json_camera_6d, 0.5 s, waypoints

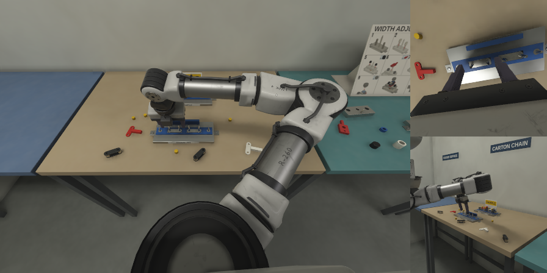R -123 -46 617, 0 37 93, 100 -1 1, 68. Camera 508, 0 -62 -78
{"arm": {"position": [-0.123, -0.046, 0.617], "rotation": [-0.010, -0.928, 0.372, 1.000, -0.009, 0.005], "gripper": 0.068}}

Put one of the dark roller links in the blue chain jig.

{"arm": {"position": [-0.203, -0.047, 0.567], "rotation": [-0.139, -0.927, 0.350, 0.989, -0.115, 0.088], "gripper": 0.068}}
